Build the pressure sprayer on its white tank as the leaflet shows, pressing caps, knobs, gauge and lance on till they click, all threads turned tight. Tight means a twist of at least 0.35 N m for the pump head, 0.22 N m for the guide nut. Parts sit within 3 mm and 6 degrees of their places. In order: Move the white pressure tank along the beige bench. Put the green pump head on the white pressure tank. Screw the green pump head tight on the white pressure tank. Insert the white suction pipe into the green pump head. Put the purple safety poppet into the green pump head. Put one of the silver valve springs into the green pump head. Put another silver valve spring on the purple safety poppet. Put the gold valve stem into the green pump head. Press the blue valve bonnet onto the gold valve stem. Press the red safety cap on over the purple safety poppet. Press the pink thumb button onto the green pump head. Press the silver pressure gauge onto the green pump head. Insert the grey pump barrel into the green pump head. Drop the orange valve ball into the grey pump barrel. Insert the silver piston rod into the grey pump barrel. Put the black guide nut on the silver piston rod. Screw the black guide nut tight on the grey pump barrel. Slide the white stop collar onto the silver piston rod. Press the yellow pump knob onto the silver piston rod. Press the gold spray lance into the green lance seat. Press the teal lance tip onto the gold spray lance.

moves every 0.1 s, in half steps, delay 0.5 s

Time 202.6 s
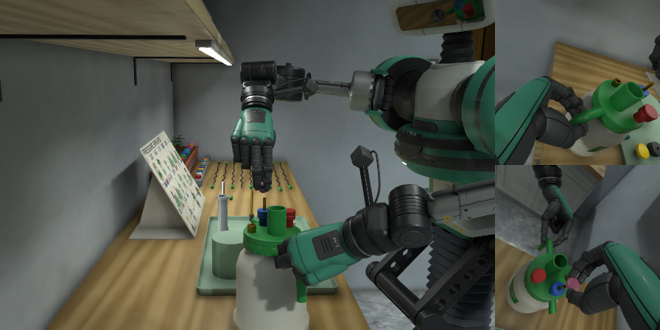C512 R509549451500600500491500400014t515533624i524563625m506561625r490542556l478542550e527507558 L522574420491559581596483523011t515465624i524439625m508440625r490459557l479460552e624512359

R502508501
hold
R499506502
hold
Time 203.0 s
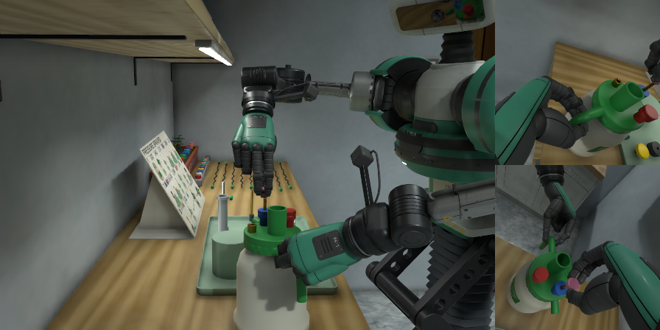C512 R509551451500600500491500400014t515533624i524563625m506561625r490542556l478542550e527507558 L522574420491559581596483523011t515465624i524439625m508440625r490458556l478459551e624512359

hold
hold
R499494502
R499486502
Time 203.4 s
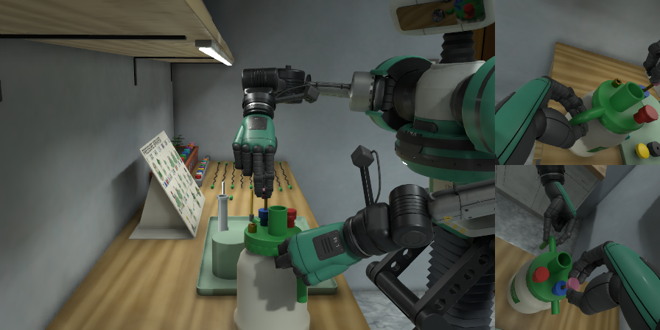C512 R509551451500600500491500400014t515533624i524563625m506561625r490542556l478542550e527508558 L522574420491559581596483523011t515465624i524439625m508440625r490458556l478459551e624512359

R499482502
R500484500
R500490500
R500494500
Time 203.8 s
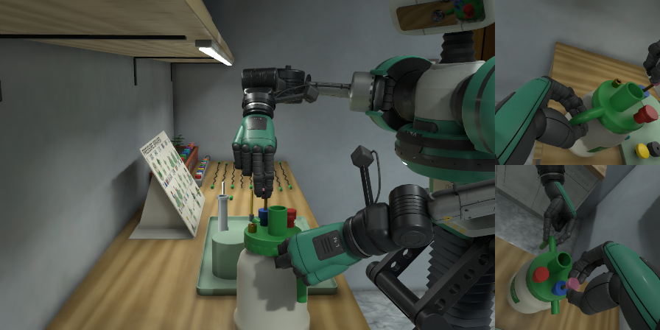C512 R509551451500600500491500400014t515533624i524563625m506561625r490542556l478542550e527508558 L522574420491559581596483523011t515465624i524439625m508440625r490458556l478459551e624512359

hold
hold
hold
R504508502
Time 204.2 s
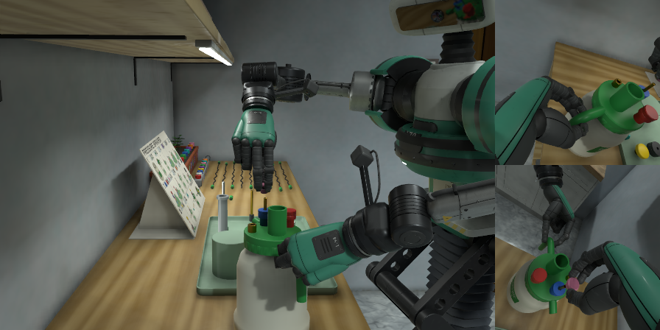C512 R509548451500600500491500400014t515533624i524563625m506561625r490542556l478542550e527507558 L522574420491559581596483523011t515465624i524439625m508440625r490458556l478459551e624512359

R506516502
R506520502
R501514503 Lt505469486i497516494r500499499
R499508502
R499506502
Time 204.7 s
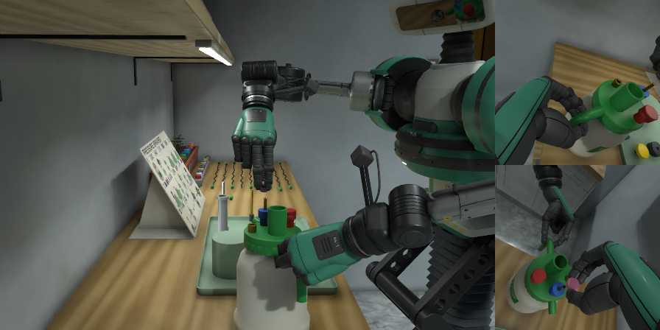C512 R509548451500600500491500400014t515533624i524563625m506561625r490542556l478542550e527507558 L522574420491559581596483523011t515465624i524439625m508440625r490458556l478459551e624512359

Ri498493498r500501500
R499506502
hold
hold
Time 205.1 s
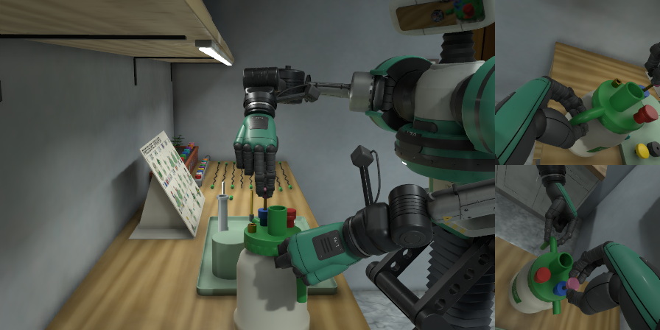C512 R510551451500600500491500400014t515533624i524563625m506561625r490542556l478542550e527508558 L522574420491559581596483523011t515465624i523439625m508440625r490457556l478458551e624512359

R499496502
R499486502e501488503
R500482500e501484498
R500486500
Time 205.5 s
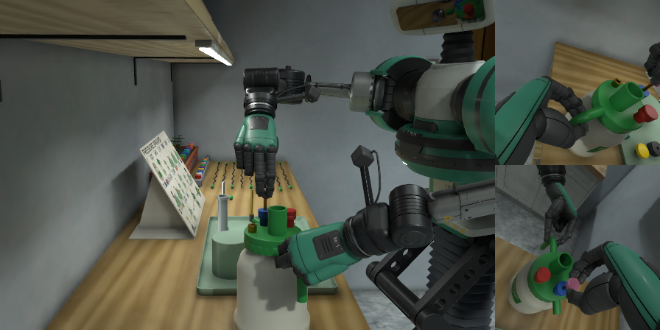C512 R510551451500600500491500400014t515533624i523563625m506561625r490543556l478542550e527508558 L522574420491559581596483523011t515465624i523439625m508440625r490457556l478458551e624512359

R500490500 L502500501
hold
hold
R500498500
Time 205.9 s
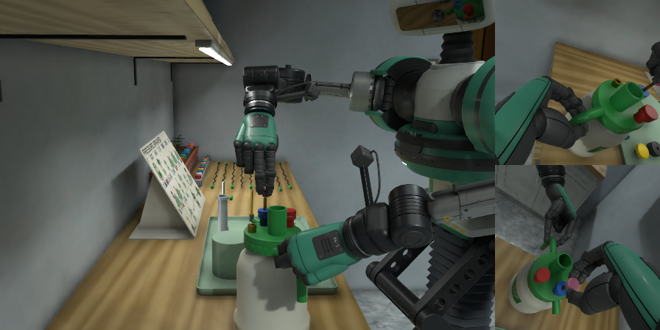C512 R510549451500600500491500400014t515533624i523563625m506561625r490543556l478542550e527507558 L522574420491558581596483523010t515465624i523439625m508440625r490457556l478458551e624512359

hold
hold
hold
R497508501
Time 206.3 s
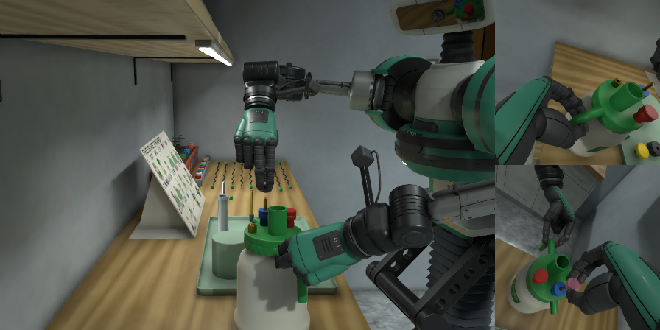C512 R510548451500600500491500400014t515533624i523563625m506561625r490543556l478542550e527506558 L522574420491558581596483523011t515465624i523439625m508440625r490457556l478458551e624512359

R497516501
R497518501
R500512500
R500508500
R500506500
R499504502
hold
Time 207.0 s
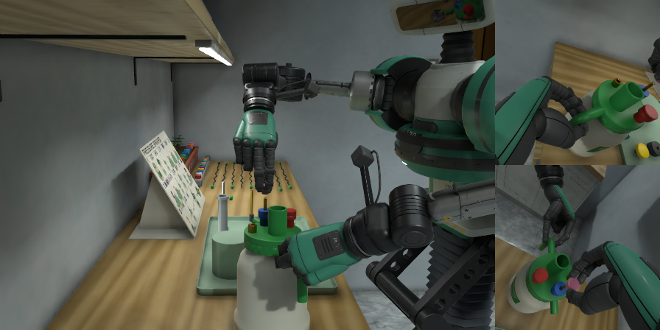C512 R509550451500600500491500400014t515533624i523563625m506561625r490543556l478542550e527507558 L522574420491559581596483523011t515465624i523439625m508440625r490457556l478459551e624512359

hold
hold
Rt502521493i499488496m499489496l501500501
R500500500t504532485i498482493m499483492
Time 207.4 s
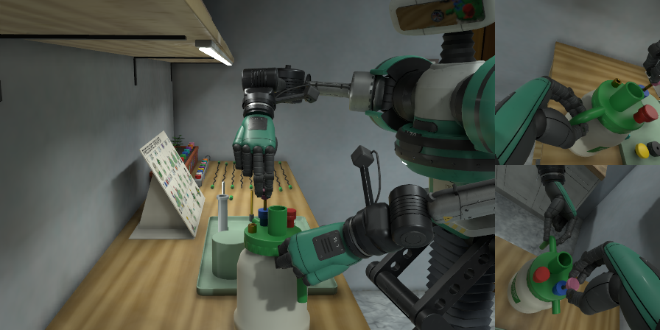C512 R509552451500600500491500400014t515533624i523563625m506561625r490543556l478542550e527508558 L522574420491559581596483523011t515465624i523439625m508440625r490457556l478458551e624512359

R500504500t504533485
R502510501i496481492
R502514501
R500514500t504533485
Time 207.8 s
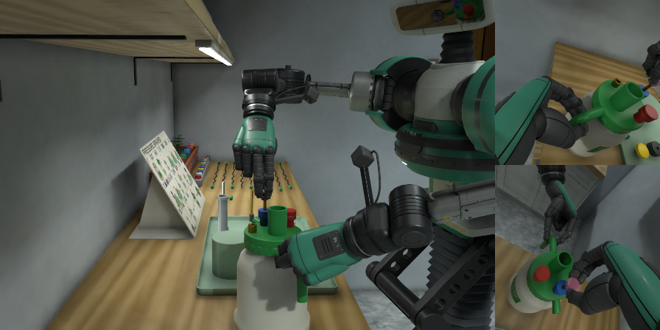C512 R509552451500600500491500400014t515533624i523563625m506561625r490543556l478542550e527508558 L522574420491559581596483523011t515465624i523439625m508440625r490457556l478458551e624512359

R499518502
R499522502
R499526502
R501528503
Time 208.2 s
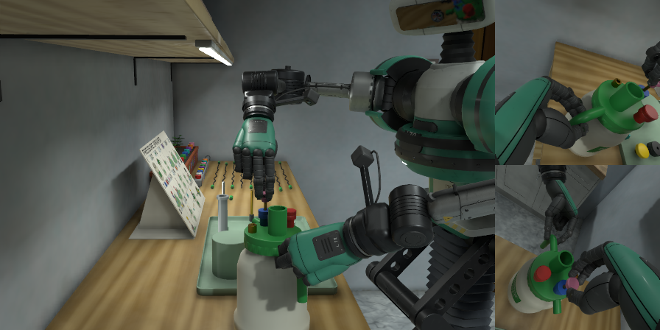C512 R509553451500600500491500400012t515534624i524562625m506559624r490543556l478542551e527508558 L522574420491559581596483523011t515465624i523439625m508440625r490457556l478458551e624512359

R500528504t504534483i497484494m499485493
R500528504
R498528504503500499500
hold
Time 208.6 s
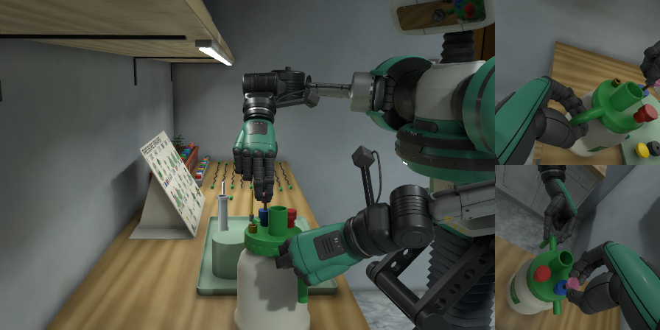C512 R509554451500600499491499400012t515533624i524562624m506559624r490543556l478542551e527509558 L523575420491559581596483523011t515465624i523439625m508440625r490457556l478458551e624512359

hold
R500516504t502518494i499491498m500492497
R500506504t500499500i500499500m500499500
R499498502i500501500m500501500
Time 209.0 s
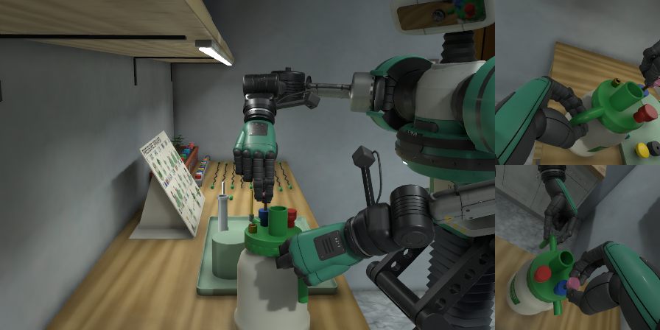C512 R509554450499600499491499400012t515534624i523562624m506559624r490543556l478542551e527509558 L523575420491559581596483523011t515465624i523439625m508440625r490457556l478458551e624512359

R499490502503500497500t500499500m500502500
R501476503t500499500i500502500m500502500
R503466503t500498500i500502500m500503500e502476501
R504474502t500497500i499503500m500504500e502480501
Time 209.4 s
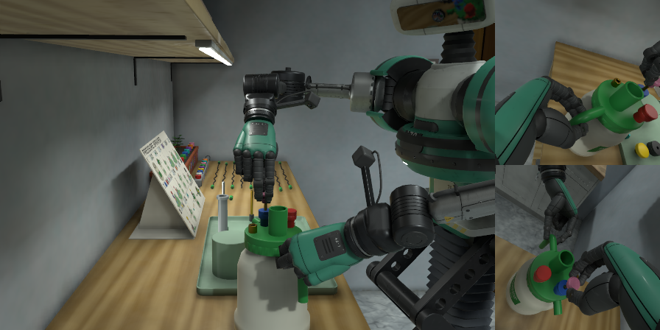C512 R509554451500600499491499400013t516532624i524563625m506559624r490543556l478542551e527509558 L523575420491558581596483523011t515465624i523439625m508440625r490457556l478459551e624512359

Rr500500501e501492503
Rt500498500i500501500m500503501r500498504l500500503
Ri501499500r500499504l501498505
Ri501499500m501502501r500500504l500499503
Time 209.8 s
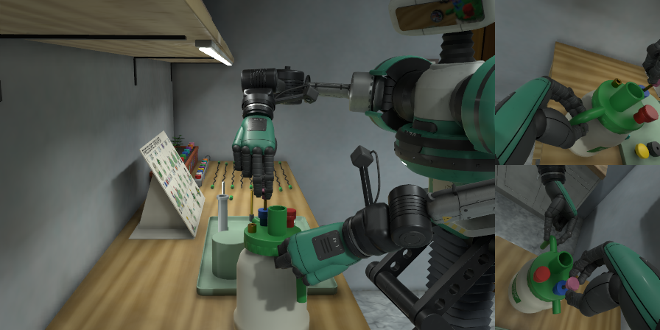C512 R509550451501600501490501400018t516530624i524565625m506562624r490543556l478542551e527507558 L522575420491559581596483523011t515465624i523439625m508440625r490457556l478458551e624512359

Rr500500504l500498504 Lm497518492
Rt500499500r500500502
Ri500501500r500500502l501499503 Lm499517492
Rr500500502 Lt507468485i499516494m503514493
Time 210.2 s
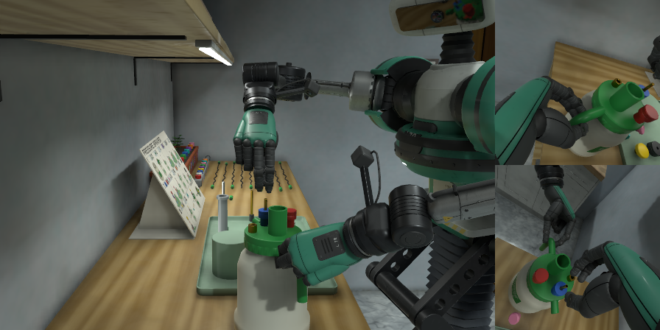C512 R510549451501600501491501400024t516528624i523567625m506565625r490542559l478542553e527506558 L522575420491558581596483523011t515465624i523439625m508440625r490457556l478459551e624512359

hold
Rt500502500i500497500m500497500r500499502l500500501 Lm501516492
Rt500504500i500496500m500495500 Li497515494m499517491
Ri500496500m500495500r500499501
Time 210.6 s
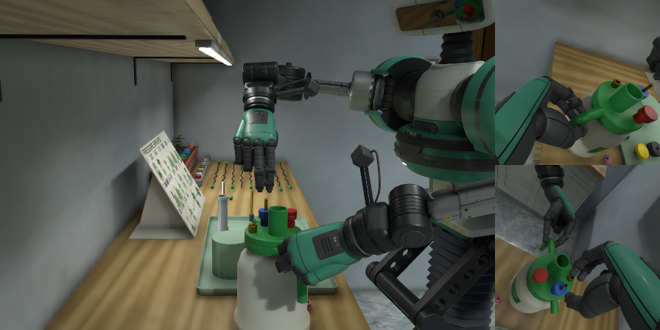C512 R510549451501600501491501400025t515527624i524567625m507567625r490542563l479539558e527506558 L522574420491559581596483523011t513466624i522440625m502440626r490457556l478458551e624512359

Rt500503500i500496500m500495500
Rt500503500i500496500m500495500 Lm497518490
Rt499503500i500496500m500495500
Rt499503500i500496500m500495500
